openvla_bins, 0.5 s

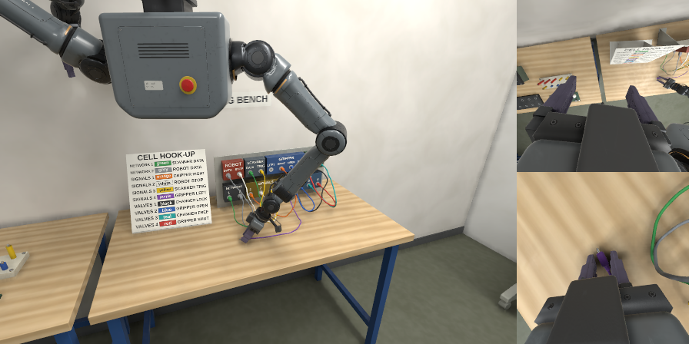R -55 283 1155, -52 76 39, 15 -37 92, 29. L -681 -386 1036, 2 88 47, 100 -2 -1, 94. Base. Camera 714, 0 -93 -38

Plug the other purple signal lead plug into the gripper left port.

128 128 128 128 128 128 0 128 128 128 128 128 128 255 128 128 128
